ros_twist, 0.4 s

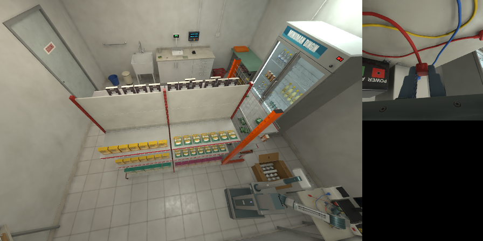R 669 -50 76, 44 52 -73, -76 65 1, 17. Base. Camera -1114 7 1804, 4 57 -82, 100 -4 2

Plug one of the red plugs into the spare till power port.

twist: {linear: {x: 0.083, y: -0.018, z: -0.022}, angular: {x: 0.01, y: -0.02, z: -1.08}}
gripper: {position: 0.000}
cmd_vel: {linear: {x: 0.000, y: 0.000}, angular: {z: 0.000}}
